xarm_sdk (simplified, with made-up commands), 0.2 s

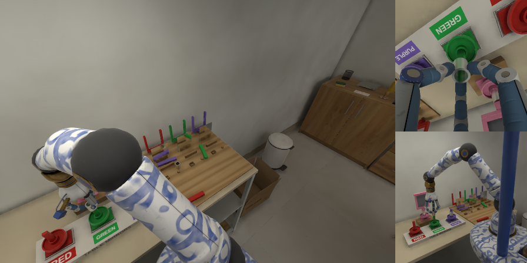R 487 244 1016, 0 0 -100, 87 49 0, 22, tips 0 -19 145, 17 9 146, -16 9 146. Base. Camera 9 101 1618, 62 -45 -65, -59 -81 0
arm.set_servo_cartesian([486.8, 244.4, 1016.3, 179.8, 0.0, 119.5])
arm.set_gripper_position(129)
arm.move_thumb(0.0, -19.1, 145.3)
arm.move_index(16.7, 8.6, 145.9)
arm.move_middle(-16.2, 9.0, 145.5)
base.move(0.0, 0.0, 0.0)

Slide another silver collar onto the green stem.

arm.set_servo_cartesian([486.9, 244.6, 1009.0, 179.7, 0.0, 119.4])
arm.set_gripper_position(42)
arm.move_thumb(0.0, -12.7, 142.3)
arm.move_index(7.7, 2.6, 140.9)
arm.move_middle(-7.8, 4.4, 141.8)
base.move(0.0, -0.2, 0.0)
